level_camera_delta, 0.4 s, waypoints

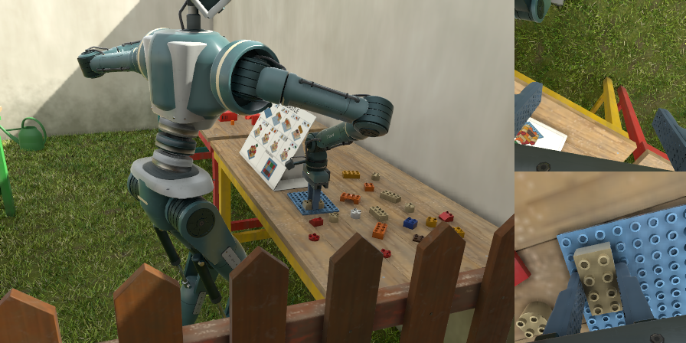R 195 625 1292, 0 100 1, -25 -1 97, 31. L -306 371 1686, 0 100 0, -63 0 78, 110. Base. Camera 653, 1 37 93, 100 -2 0

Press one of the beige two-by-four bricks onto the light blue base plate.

R500498500500500501469 L501499500
